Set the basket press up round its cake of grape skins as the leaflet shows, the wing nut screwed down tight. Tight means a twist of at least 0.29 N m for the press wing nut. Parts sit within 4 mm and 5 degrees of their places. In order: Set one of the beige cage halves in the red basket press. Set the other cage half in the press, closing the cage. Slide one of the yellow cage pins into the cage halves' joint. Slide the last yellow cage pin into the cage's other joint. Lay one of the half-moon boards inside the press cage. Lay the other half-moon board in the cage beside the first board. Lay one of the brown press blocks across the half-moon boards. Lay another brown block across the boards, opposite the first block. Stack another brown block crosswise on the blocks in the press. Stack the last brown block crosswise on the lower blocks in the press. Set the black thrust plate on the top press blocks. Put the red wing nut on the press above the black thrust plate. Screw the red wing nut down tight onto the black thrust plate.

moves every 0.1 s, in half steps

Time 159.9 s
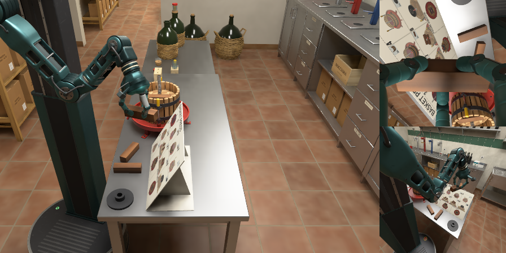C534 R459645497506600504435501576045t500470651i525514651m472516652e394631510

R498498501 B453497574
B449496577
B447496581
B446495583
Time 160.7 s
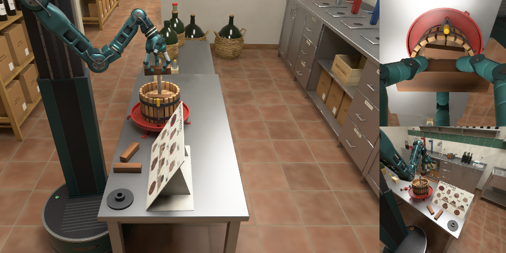C534 R466645588503600506409501540045t500470651i525514651m472516652e400631576

B456496565
B461497558
B466498548
B472498539
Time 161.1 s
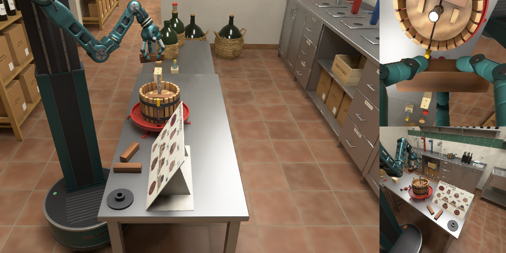C534 R454645630502600506402501521045t500470651i525514651m472516652e394631601

R499498493 B478498532
B485499521
R502500493 B493499509
hold
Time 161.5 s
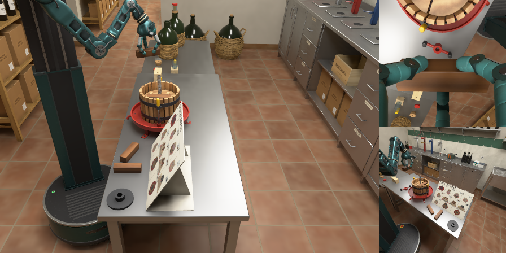C534 R448645643502600506401501514045t500470651i525514651m472516652e391631611

hold
hold
R500498500
hold
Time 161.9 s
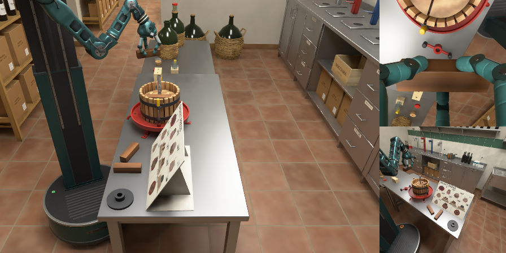C534 R449645642502600507401501514045t500470651i525514651m472516652e391631610

hold
hold
hold
R503504495500502500500 B500500500
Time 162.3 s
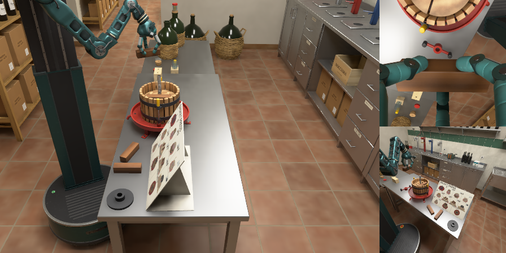C534 R449645643502600506401501514045t500470651i525514651m472516652e391631610

R518526484498512501500
R535552470496524501500
R547572456494532502500
R554582447494536502500
